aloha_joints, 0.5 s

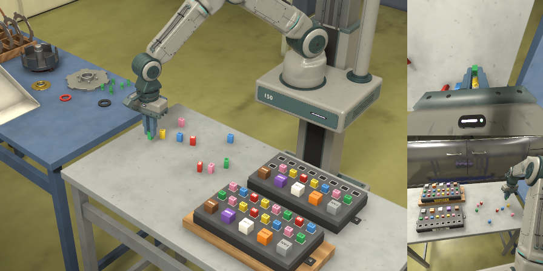R joints 25 46 7 82 -5 52 -23, 623 -211 57, 1 1 -100, 11 -99 -1, 12. Torso joints 426. Camera 1736 888 1107, -64 -51 -57, -62 78 0
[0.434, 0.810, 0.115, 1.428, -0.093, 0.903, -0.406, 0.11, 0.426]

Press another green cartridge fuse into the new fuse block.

[0.155, 0.634, -0.017, 1.690, 0.020, 0.817, 0.238, 0.00, 0.425]
